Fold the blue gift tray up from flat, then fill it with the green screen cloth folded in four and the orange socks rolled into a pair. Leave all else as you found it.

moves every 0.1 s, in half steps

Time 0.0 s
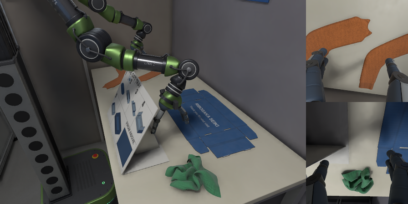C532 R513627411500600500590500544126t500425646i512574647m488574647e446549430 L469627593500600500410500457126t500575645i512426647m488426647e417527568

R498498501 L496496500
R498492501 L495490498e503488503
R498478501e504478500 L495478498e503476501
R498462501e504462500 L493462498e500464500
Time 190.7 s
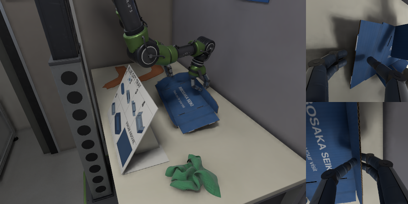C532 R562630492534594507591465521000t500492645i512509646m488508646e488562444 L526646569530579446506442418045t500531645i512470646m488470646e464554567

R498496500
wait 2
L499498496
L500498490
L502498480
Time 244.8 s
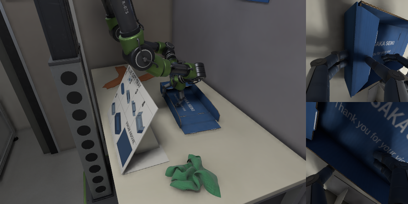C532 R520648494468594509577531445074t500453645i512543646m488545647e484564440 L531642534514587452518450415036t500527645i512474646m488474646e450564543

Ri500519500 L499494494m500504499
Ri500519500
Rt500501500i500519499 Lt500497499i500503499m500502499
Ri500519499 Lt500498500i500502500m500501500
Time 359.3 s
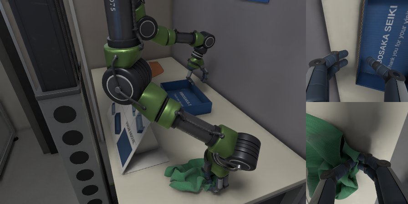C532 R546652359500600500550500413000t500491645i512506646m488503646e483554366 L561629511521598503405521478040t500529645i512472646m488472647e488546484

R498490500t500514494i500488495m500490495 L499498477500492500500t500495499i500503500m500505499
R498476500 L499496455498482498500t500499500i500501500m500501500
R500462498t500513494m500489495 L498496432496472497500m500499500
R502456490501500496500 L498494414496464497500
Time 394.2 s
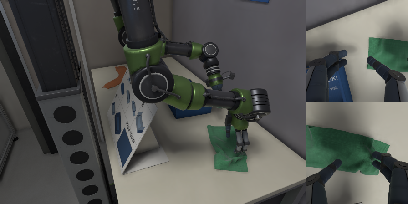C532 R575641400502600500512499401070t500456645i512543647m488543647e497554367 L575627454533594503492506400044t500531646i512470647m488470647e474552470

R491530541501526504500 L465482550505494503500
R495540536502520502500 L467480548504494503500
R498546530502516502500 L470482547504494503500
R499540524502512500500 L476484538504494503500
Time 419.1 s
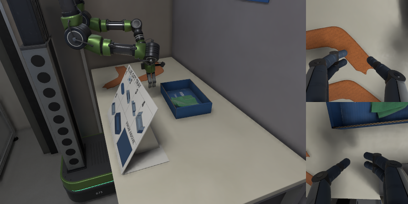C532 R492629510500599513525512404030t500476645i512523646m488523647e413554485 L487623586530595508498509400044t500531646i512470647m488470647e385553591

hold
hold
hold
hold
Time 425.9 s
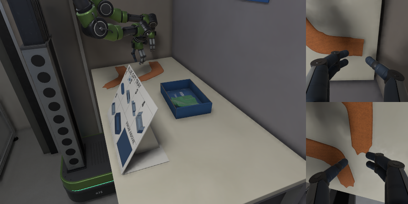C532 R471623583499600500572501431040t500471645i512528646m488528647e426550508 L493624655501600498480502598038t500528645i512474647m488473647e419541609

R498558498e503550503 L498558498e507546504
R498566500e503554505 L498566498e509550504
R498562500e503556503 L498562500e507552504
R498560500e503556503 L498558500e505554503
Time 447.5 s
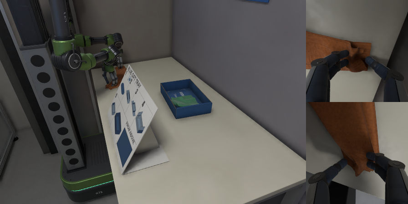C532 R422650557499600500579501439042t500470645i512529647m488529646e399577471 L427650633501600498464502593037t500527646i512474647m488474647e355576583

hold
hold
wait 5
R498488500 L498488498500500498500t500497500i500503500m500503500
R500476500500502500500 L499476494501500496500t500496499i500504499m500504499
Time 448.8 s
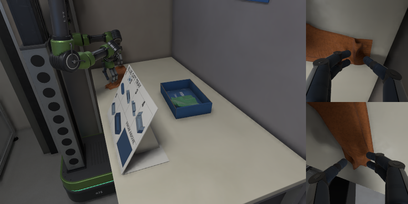C532 R425642556501600502578501438042t500470645i512529647m488529646e397576469 L428643631507600499462503593027t500523645i512478646m488478646e352575582

R570432458523514487500 L543486450486470470500
R580436454524514485500 L549496445482466468500
R582438452526516485500 L551500443481466465500
R582438450524514485500 L551500443481466465500
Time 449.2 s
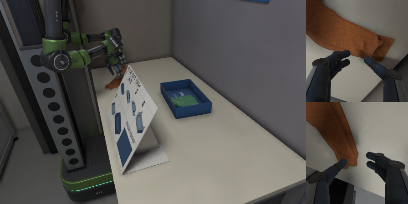C532 R436631550508599515574504433042t500470645i512529647m488529646e388574465 L436641623524597494449518584031t500524645i512477647m488477647e350575583

R584442451522516484500 L549500445480464467500
R585446449518516483500 L547500445480464469500
R589454448512516484500 L542498448479462473500
R592460444505516485500 L536496448476460477500
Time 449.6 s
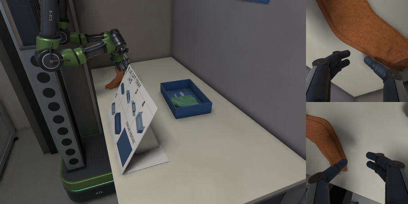C532 R450623542518595524568506427042t500470645i512529647m488529646e380573468 L444641614541591491438535570031t500525645i512477647m488477647e349575584

R594464443501516484500 L531494449476458478500
R594466443499516484500 L527492449476458480500
R594466443499516484500 L525492448475458482500
R592466442499516485500 L525492448473460482500
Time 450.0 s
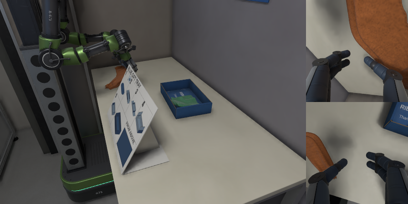C532 R463618535526594524563502423042t500470645i512529647m488529646e381574475 L448640607552585491430548553031t500525645i512477647m488477647e348575586

R592466442499516485500 L521492449473458484500
R592466442499518485500 L517494450474458486500
R594466443499518484500 L511494451473458492500
R594466443499518484500 L504496452474458496500
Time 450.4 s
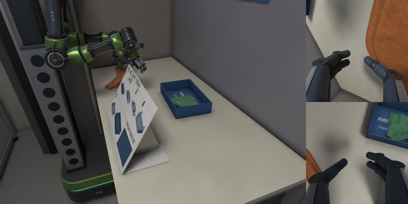C532 R479612525536591521555497417042t500470645i512529647m488529646e386576481 L452639598561579493425561525031t500525645i512477647m488477647e346574587

R592468444499516485500 L500496453472456498500
R585470447499516485500 L496498454471456500500
R569474456498512489500 L496498454471456500500
R550480468498510491500 L494498454473456502500
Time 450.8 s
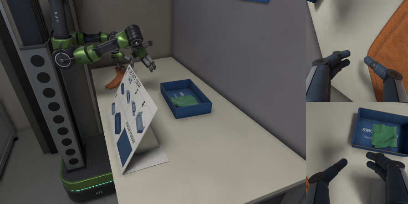C532 R493607516545588517548493412042t500470645i512529647m488529646e393577484 L452639591563578496422563498031t500525645i512477647m488477647e345574589

R529488482 L489498455472458504500
L483498453474458509500
L477500454475458513500
L471500453474460517500
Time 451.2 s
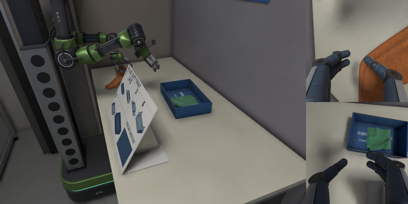C532 R497606514547587515545492411042t500470645i512529647m488529646e396577485 L450639584561579500424558471031t500525645i512477647m488477647e344574591

R498498500500500498500 L467502452475460519500
L465502452475460519500
L465504452475460519500
L463504453475460521500
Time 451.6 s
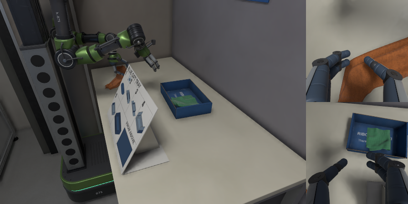C532 R497606514547587516545491411042t500470645i512529647m488529646e396577485 L445639577552585501427545448031t500525645i512477647m488477647e344573593

L459502452477462524500
L453498453478462528500
L447496452479464530500
L445496451481466533500
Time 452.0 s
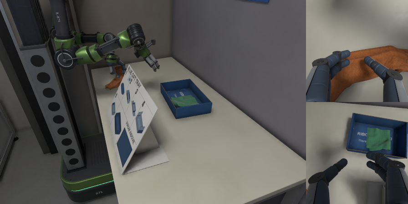C532 R497606514547587516545491411042t500470645i512529647m488529646e396577485 L439640570542591501434531431031t500525645i512477647m488477647e343573595

L442494449482468535500
L441494450482468535500
L441494450482468535500
L442496455483470533500
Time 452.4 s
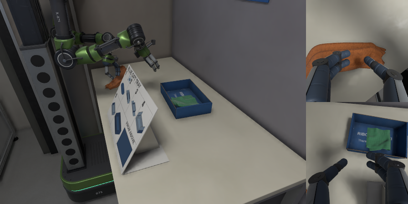C532 R497606514547587516545491411042t500470645i512529647m488529646e396577485 L430639563524597498444512418031t500525645i512477647m488477647e343573597

L453496461486476528500
L465498472490482520500
L479498483493490513500
hold
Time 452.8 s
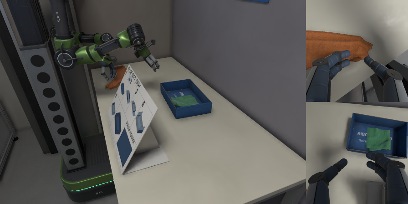C532 R497606514547587516545491411042t500470645i512529647m488529646e396577485 L423639557510599493455498411031t500525645i512477647m488477647e342573598

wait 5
R500500502
hold
hold
hold
R498498500 L500504498t500498500i500502500m500502500
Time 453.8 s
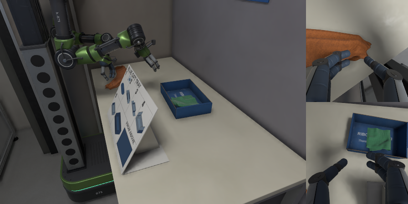C532 R497606514547587516545491411042t500470645i512529647m488529646e396577485 L422639556509599492456497410031t500525645i512477647m488477647e342573598

L500508498502500502500t500496499i500503499m500503499
L501518494505500505500t500498500i500502500m500502500
L502526492507500508500t500496499i500504499m500504499
L503532488508500510500t500501500i500499500m500499500
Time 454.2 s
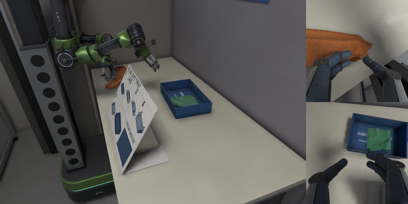C532 R497606514547587516545491411042t500470645i512529647m488529646e396577485 L422641556507600494456498410026t500522645i512479646m488479646e344573598

L503536488508500510500t500496499i500503499m500503499
L500536490506500510500t500501501i500499501m500499501
L500536492505500507500t500501501
L499528494
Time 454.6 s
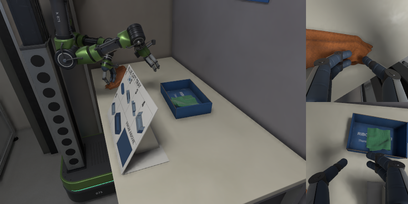C532 R497606514547587516545491411042t500470645i512529647m488529646e396577485 L423646554502600498456499410025t500521645i512479646m488479647e349575598

L501520496
L500512498
hold
hold
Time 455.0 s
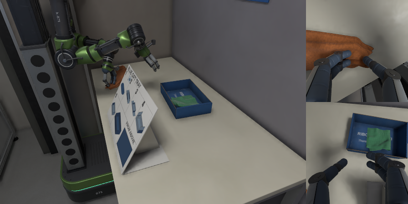C532 R497606514547587516545491411042t500470645i512529647m488529646e396577485 L423649554501600498456499410026t500522645i512479647m488479647e351575598

hold
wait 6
L498502500
L498504500
L498506500
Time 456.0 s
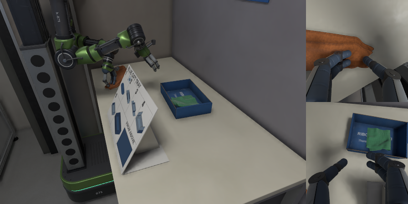C532 R497606514547587516545491411042t500470645i512529647m488529646e396577485 L423650554501600498456499410026t500522645i512479647m488479647e351575598

L498506500
L498506500
L498506500
L498506500
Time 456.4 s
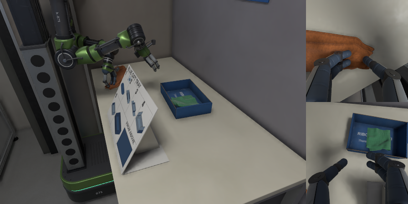C532 R497606514547587516545491411042t500470645i512529647m488529646e396577485 L423651554501600498456499410026t500522645i512479647m488479647e351575598

L498506500
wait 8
L498504500
hold
hold
Lm500499500
hold
hold
L498504500
hold
hold
hold
hold
Li500499500
hold
Lm500499501
Lt500499500
Lt500495500i500504500m500504500
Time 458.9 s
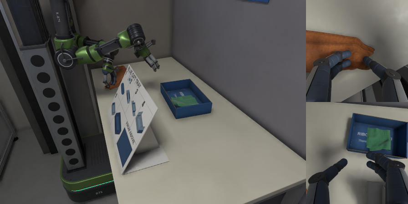C532 R497606514547587516545491411042t500470645i512529647m488529646e396577485 L423651554501600498456499410026t500522645i512479646m488479646e351575598

hold
Lt500495500i500504500m500504500
L498504502t500495500i500504500m500504500
Lt500495500i500504501m500504501
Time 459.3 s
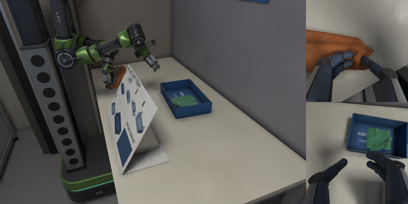C532 R497606514547587516545491411042t500470645i512529647m488529646e396577485 L423651554501600498456499410016t500516646i512483646m488483646e351575598

Lt500495500
L496506499t500495500i500504501m500504501
L496506499t500495500i500505500m500505500
Lt500495500i500506500m500505500
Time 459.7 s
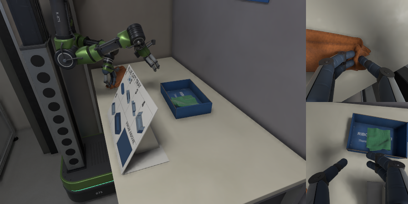C532 R497606514547587516545491411042t500470645i512529647m488529646e396577485 L423651554501600498456499410008t500511646i512486647m488487647e351575598

Lt500494500i500506500m500505500
L498504500t500494499m500505500
Lt500498499i500506499m500505500
Li500502499m500506500
Lt500495498i500503499m500502499
Lt500491497i500505498m500503498
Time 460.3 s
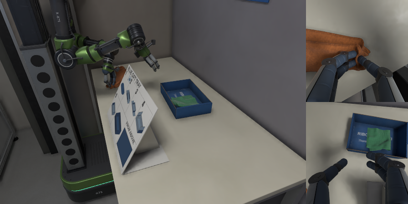C532 R497606514547587516545491411042t500470645i512529647m488529646e396577485 L423651554501600498456499410001t500509646i512490647m488491647e351575598

Lt500488495i500508497m500505497
Lm500506497
L496504501
hold
hold
hold
L498506502
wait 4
L496504499
hold
hold
L498506502
hold
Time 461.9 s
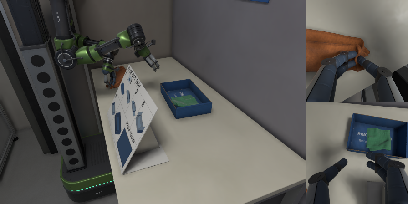C532 R497606514547587516545491411042t500470645i512529647m488529646e396577485 L423651554501600498456499410000t500508646i512491647m488491646e351575598

hold
L498500500
Lt500485493i500511495m500510496
L500498498t500482491i500514494m500512495
L507494497500496502500
L513490495500494500500m500512495
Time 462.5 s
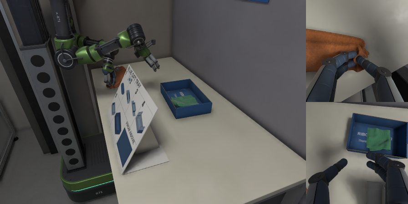C532 R497606514547587516545491411042t500470645i512529647m488529646e396577485 L423651553501600498456499410000t500506645i512491647m488491646e351575598

L520488492500492500500
L525488489500490500500
L529490488500486500500
L531494488500486500500
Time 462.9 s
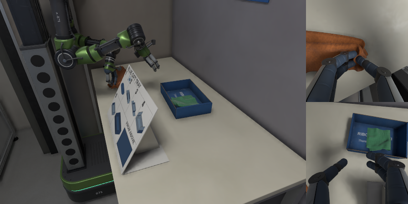C532 R497606514547587516545491411042t500470645i512529647m488529646e396577485 L427649552501600498461499408000t500506645i512491647m488491646e354576597

L531496488500484500500
L533496489500486500500
L534496487500486500500
L534496487500486500500
